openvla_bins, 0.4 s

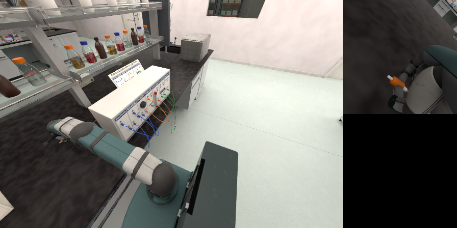R -759 191 811, -3 72 69, -89 -34 31, 0, tips 18 35 105, 19 56 107, 7 44 63. Base. Head -66 46. Camera 1559, 0 -70 -72

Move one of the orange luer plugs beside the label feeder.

130 107 109 134 122 136 0 128 129 128 128 127 127 128 129 128 128 128 128 128 128
